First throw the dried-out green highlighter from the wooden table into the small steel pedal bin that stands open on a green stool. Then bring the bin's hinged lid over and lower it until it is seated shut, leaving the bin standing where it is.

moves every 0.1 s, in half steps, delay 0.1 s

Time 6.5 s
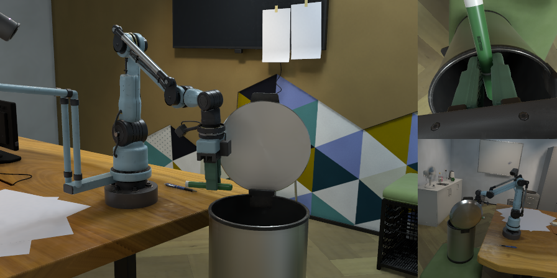C511 R507590545505600506531493595016

R609522449501484496500
R604530455501486496500
R582530465
R555526476
R529516487
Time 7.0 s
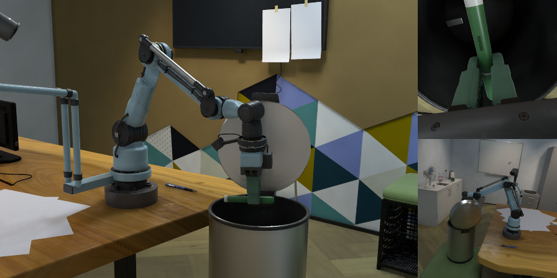C511 R530596535506600507521492597016

hold
hold
hold
R498500500502500500540
R500500500502500500540
R500500500500500500540
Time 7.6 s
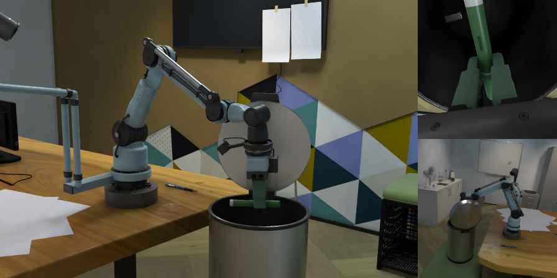C511 R532597534507599508521491597016

R500500500500500500540
R500500500500500500539
R500500500
hold
hold
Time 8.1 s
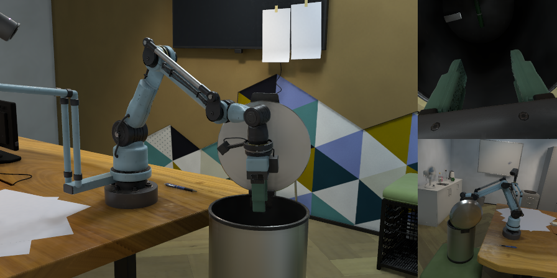C511 R532597534507599508521491597064

R500494500
R500474502500500498500
R501446504503500496500
R502414513505500495500
R502390521507500493500
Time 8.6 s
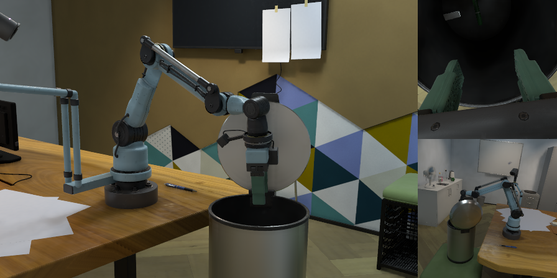C511 R532590534508599509521490597065

R502380533507500493500
R502382541507500493500
R502384551510500492500
R503384558510500492500
R505386562508500491500
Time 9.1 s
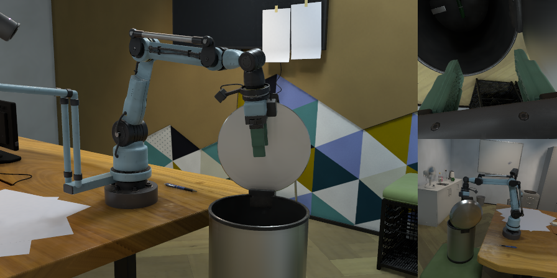C511 R533562543514598515520482596065

R505388562508500491500
R505390562508500491500
R505388562509498494500
R506392564507498493500
R508406567507500493500
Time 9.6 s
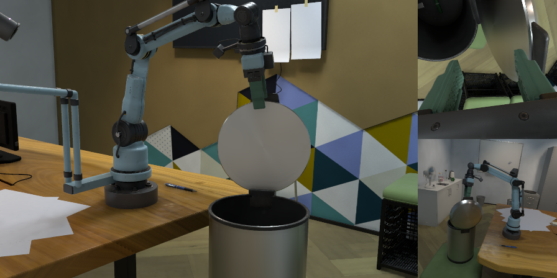C511 R534534558520596521518475595065

R512446557
R512484543
R510502524
hold
hold
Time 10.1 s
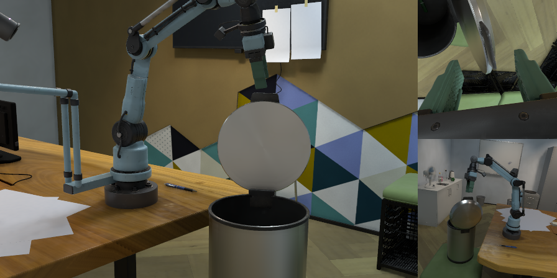C511 R536525569522595523518472594065

hold
R505522505500500500480
R508544510
R510558512
R510554502502500498500
R503532474505502493500
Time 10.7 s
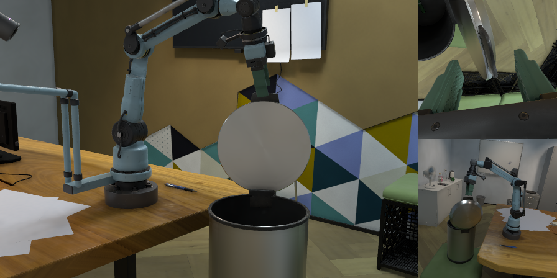C511 R537532570522595524518472594061

R494512444509504485500
R487502420512506482500
R485506406514506478500
R483516395517508477500
R482528389519510477500
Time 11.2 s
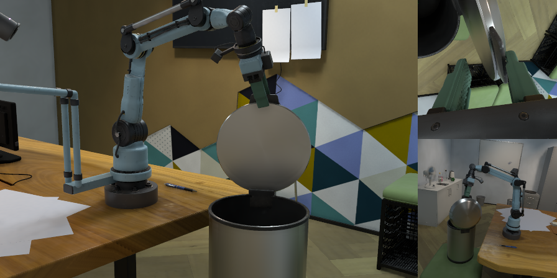C511 R536537557534589530517463591045

R482542389519512477500
R483554395517512477500
R484564401517512477500
R485572408516512479500
R486582414516512481500
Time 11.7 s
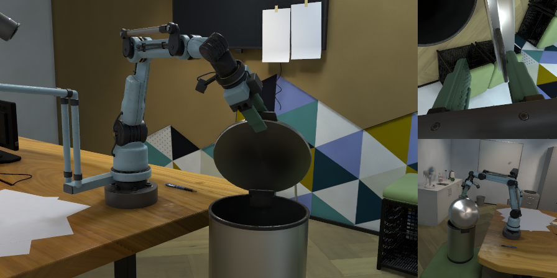C511 R531547531554574539516446582045

R488592422516512483500
R492602433516512483500
R495608442516512483500
R496606456513512484500
R498600465513512486500
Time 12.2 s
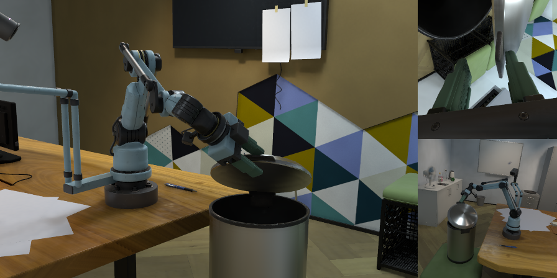C511 R528568511570558542513432572044

R502588478512510488500
R503574486510508492500
R505560497507506493500
R505548497507506495500
R503538496507504495500
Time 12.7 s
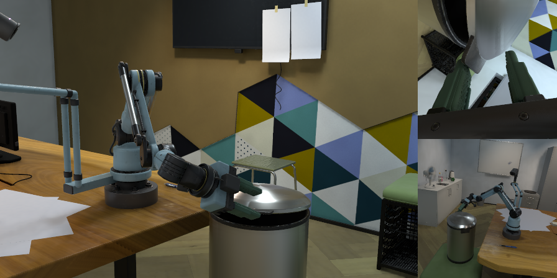C511 R527588504579546540512424564045

R500532498505504497500
R500528500505502497500
R500522500504502499500
hold
R500504498502500500500
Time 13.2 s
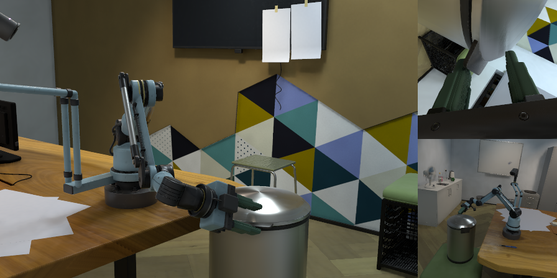C511 R527596504582541540511421560045

hold
hold
hold
R476496489500500500516
R452486477
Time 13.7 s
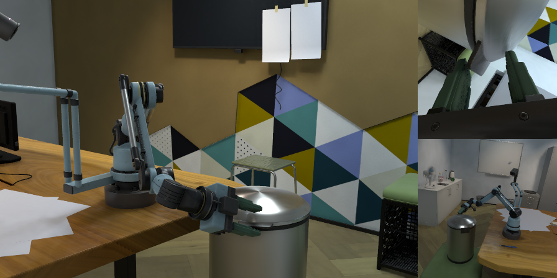C511 R527596504582541540511420559045

R429464464
R424446463
R435444467
R452454477
R476472487
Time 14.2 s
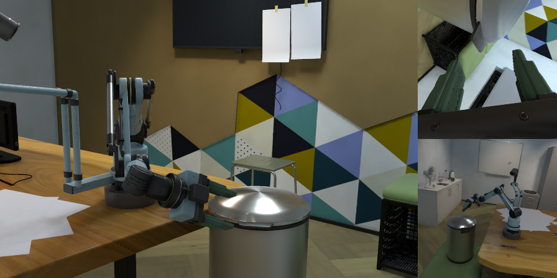C511 R511587496582541540511420559061

R491488496
hold
hold
hold
hold
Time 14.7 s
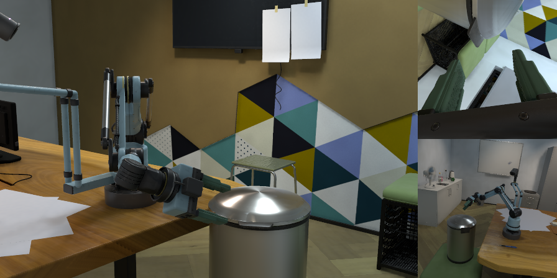C511 R509584495582541540511420559061

hold
hold
hold
hold
hold
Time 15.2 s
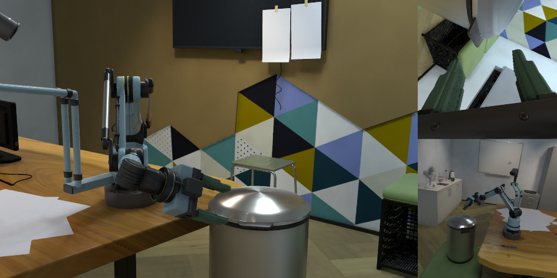C511 R509584495582541540511420559061

done
